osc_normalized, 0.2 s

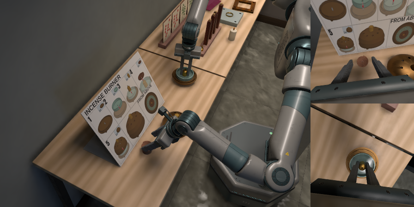R 543 38 847, 0 0 -100, -99 -11 0, 25. L 574 540 876, 56 -10 -83, -18 -98 0, 75. Camera 370 1192 1867, 19 -65 -74, -95 -30 3

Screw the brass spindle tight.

[-0.001, -0.001, 0.002, 0.000, 0.000, 0.153, 0.80, 0.000, 0.000, 0.000, 0.000, 0.000, 0.000, -0.16]
